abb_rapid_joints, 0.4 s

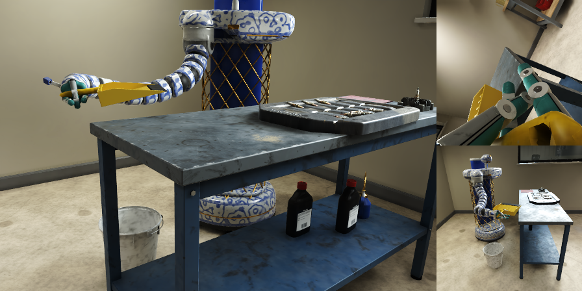R joints 9 23 16 9 93 -22 113, 1054 -418 863, 86 50 -4, -8 7 -99, 35, tips 0 34 130, 15 14 156, -21 11 157. Torso joints 246. Camera 2146 177 1031, -96 -12 -26, -13 99 3
MoveAbsJ [8.6,22.6,16.1,8.6,93.3,-22.5,112.8], vmax, fine, tool0;
g_MoveTo 35.4;
Set_thumb [0.0,33.6,129.8];
Set_index [14.6,13.5,156.2];
Set_middle [-20.9,10.9,157.0];
Set_torso [245.7];

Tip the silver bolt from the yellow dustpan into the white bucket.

MoveAbsJ [14.1,21.9,16.9,7.8,97.6,-23.8,107.7], vmax, fine, tool0;
g_MoveTo 29.1;
Set_thumb [0.0,36.9,126.7];
Set_index [12.4,12.1,155.2];
Set_middle [-17.3,5.4,155.9];
